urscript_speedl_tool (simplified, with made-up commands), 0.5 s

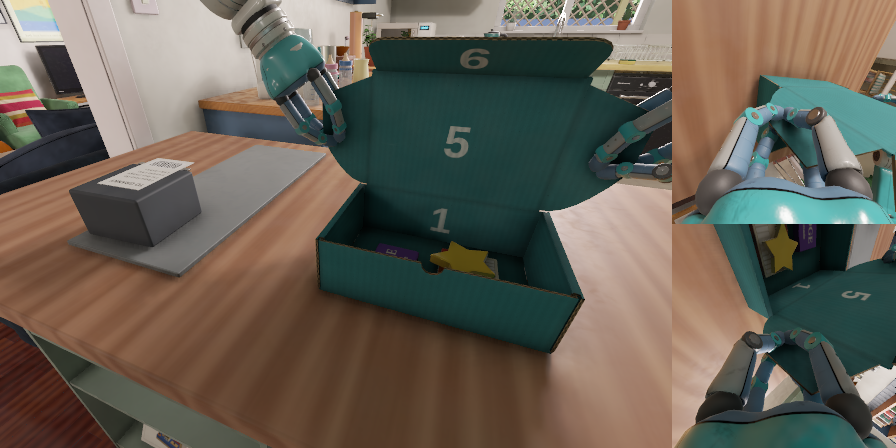R 290 119 316, -55 75 37, -4 -47 88, 1, tips 0 -6 122, 7 0 123, 0 8 122, -8 0 123. L -2 117 427, 55 83 -7, 67 -39 63, 0, tips 0 7 122, 7 0 123, 0 -7 123, -7 0 122. Base. Head 20 31. Camera 1105, 0 52 85, 100 0 0

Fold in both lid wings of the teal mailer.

right: speedl(in_tool([0.056, -0.060, 0.001, -0.61, -0.56, 0.86]), a=5)
right: rq_move(255)
right: set_thumb([0.000, 0.000, 0.000])
right: set_index([-0.002, 0.000, 0.000])
right: set_middle([0.000, 0.000, 0.000])
right: set_ring([0.000, 0.000, -0.001])
left: speedl(in_tool([-0.072, -0.051, 0.018, -0.54, 0.48, -0.99]), a=5)
left: rq_move(255)
left: set_thumb([0.000, 0.000, 0.000])
left: set_index([0.000, 0.000, 0.000])
left: set_middle([0.000, 0.000, 0.000])
left: set_ring([0.000, 0.000, 0.000])
set_base([0.000, 0.000, 0.000])
set_head([0.00, 0.00])
